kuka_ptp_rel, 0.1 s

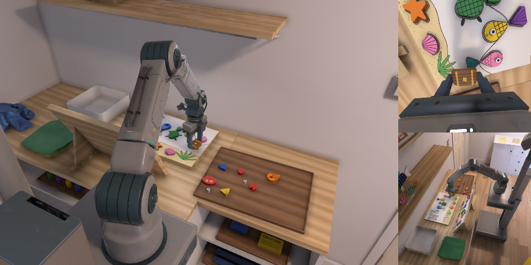R joints -19 55 -11 87 14 39 -76, 628 114 75, 1 -1 -100, 98 -21 1, 57. Torso joints 612. Base. Camera -262 -325 861, 73 34 -59, 44 -90 2

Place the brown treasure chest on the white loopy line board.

PTP_REL {A1 -1.12, A2 0.10, A3 1.75, A4 -0.59, A5 -2.36, A6 0.13, A7 -3.49}
GRIP(46.8)
